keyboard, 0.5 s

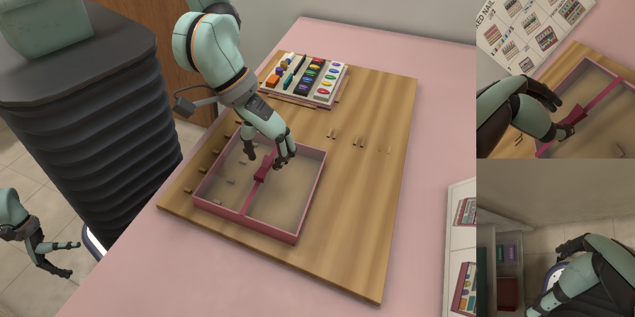R -427 704 311, 88 47 -3, -44 80 -41, 81, tips 13 -10 103, 18 89 104, 3 90 105. L 35 371 336, 0 100 0, -91 0 41, 31, tips 13 -18 105, 17 -61 105, 4 -61 105. Base. Camera 1255, -2 74 67, 100 2 0

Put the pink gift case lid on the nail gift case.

L> f18 x1
